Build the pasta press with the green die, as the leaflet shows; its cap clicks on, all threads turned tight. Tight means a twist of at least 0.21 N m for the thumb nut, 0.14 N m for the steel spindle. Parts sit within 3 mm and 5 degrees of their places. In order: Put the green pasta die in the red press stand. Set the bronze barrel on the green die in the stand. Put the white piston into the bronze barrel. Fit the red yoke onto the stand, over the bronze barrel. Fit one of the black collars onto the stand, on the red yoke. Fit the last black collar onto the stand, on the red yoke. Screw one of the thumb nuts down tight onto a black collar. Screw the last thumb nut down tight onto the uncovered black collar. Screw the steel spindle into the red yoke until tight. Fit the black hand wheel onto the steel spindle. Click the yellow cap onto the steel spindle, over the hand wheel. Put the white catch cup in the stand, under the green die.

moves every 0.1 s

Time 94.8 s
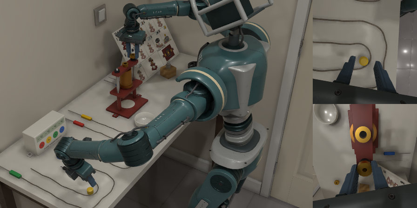C535 R476736677500600499411500546027e548684695 L441780525523594525575500434040e487698476

R499500499500553500500
R498500499500553500500
R498500499500553501500
R498500499500553501500
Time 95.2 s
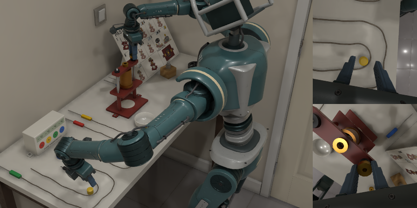C535 R476736677500600498469502595027e548683695 L441780525523594525575500434040e487698476

R498500500500554500500
R498500500501553500500
R498500500501553500500e500493498
R498500500501554501500
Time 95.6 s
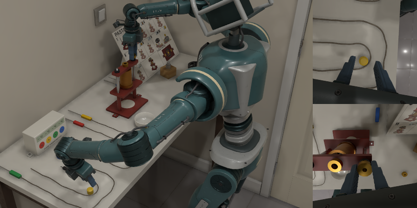C535 R476736677500600498544501590027e548681695 L441780525523594525575500434040e487698476

R498500501501554501500
R498500501500553500500
R498500501500553500500
R498501501501554500500
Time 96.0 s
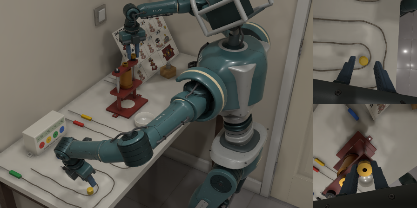C535 R476736677500600498594501534027e548680695 L441780525523594525575500434040e487698476

R498501501501553500500
R499501501501553500500
R499501501501542500500e500493498
R499501501501522500500
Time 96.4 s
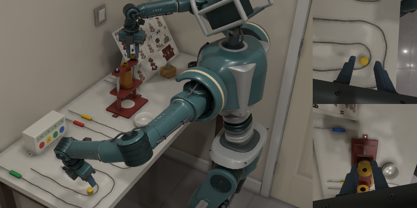C535 R476736677500600498596500473027e548678694 L441780525523594525575500434040e487698476

hold
hold
R499500501500500500511
hold
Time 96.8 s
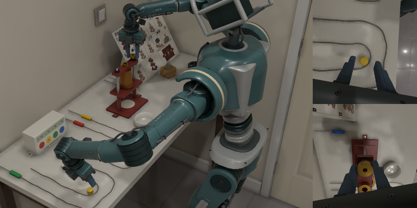C535 R476736677500600498595500468031e548677694 L441780525523594525575500434040e487697476

hold
hold
R500500500500496500500
R500500500500478500500
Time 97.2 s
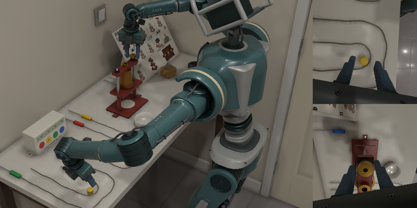C535 R475736677500600498595500469038e548677694 L441780525523594525575500434040e487697476

R500500500500458500500
R500500500500448500500
R501501500500446500500
R500500500500445500500
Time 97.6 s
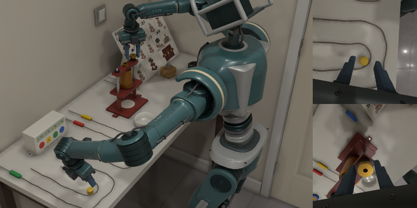C535 R476736677500600499589501545038e548679694 L441780525523594525575500434040e487697476

R500500500500445500500
R500500500500446500500
R500501500500446500500
R500500501500446500500
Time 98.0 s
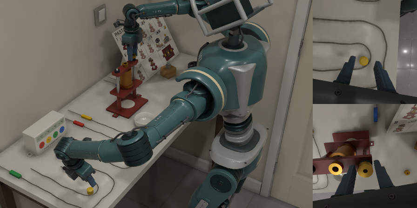C535 R475736677500600499532501595038e548682695 L441780525523594525575500434040e487697476

R500500500500446500500
R500500500500446500500
R500500500500446500500
R500500500500446500500e500500500
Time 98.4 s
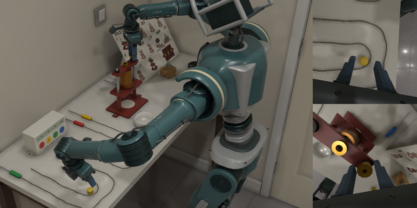C535 R475736677500600499464501593038e548683695 L441780525523594525575500434040e487697476

R500500500500446500500
R500499500500445500500
R500500500500446500500
R500500500500446500500
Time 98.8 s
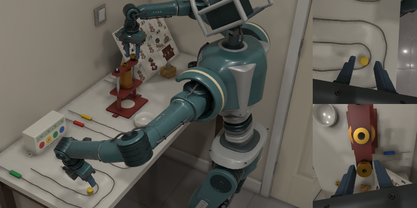C535 R475736677499600499405499532038e548684695 L441780525523594525575500434040e487698476

R500500500500446499500
R500500500500446499500
R500500500500445500500
R500500500500446500500
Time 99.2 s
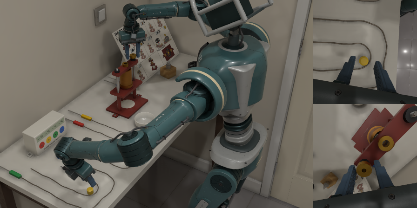C535 R476736677499600499410499455038e548685695 L441780525523594525575500434040e487698476

R500500500500446500500
R500500500500446500500
R500500500500449500500
R500501500500467500500
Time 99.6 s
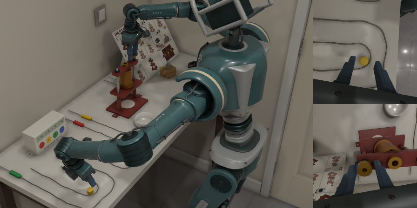C535 R476736677499600499463499407038e548687696 L441780525523594525575500434040e487698476

hold
R500500500
hold
R500500500500500500479
R500500500
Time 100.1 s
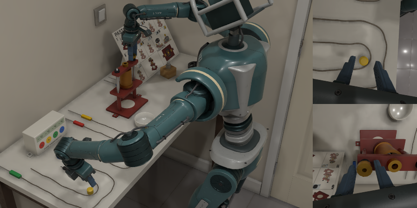C535 R476736677499600499468499405034e548687696 L441780525523594525575500434040e487698476

hold
hold
hold
hold
R500500500500513500500e501496500
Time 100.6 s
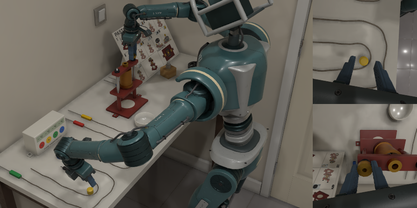C535 R476736677499600499468499405027e548687696 L441780525523594525575500434040e487698476

R500500500500535500500
R500500500500551500500
R500500499500556500500
R500500499500558500500
